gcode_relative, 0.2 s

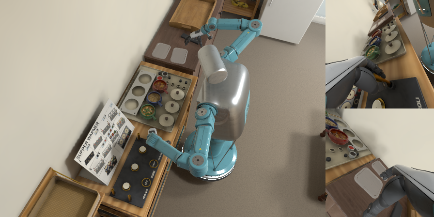R 360 -443 175, 0 0 -100, 99 17 0, 96, tips 15 -12 123, 21 106 124, 4 106 125. L 377 363 76, 0 0 -100, -50 86 0, 7, tips 15 -35 124, 24 -58 126, 6 -56 125. Base. Camera 97 1104 1579, 17 -54 -82, -94 -34 3

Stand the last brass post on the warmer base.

T2 G91 G1 X0.6 Y1.1 Z-0.5 A0.0 B0.0 C0.0 S0.0
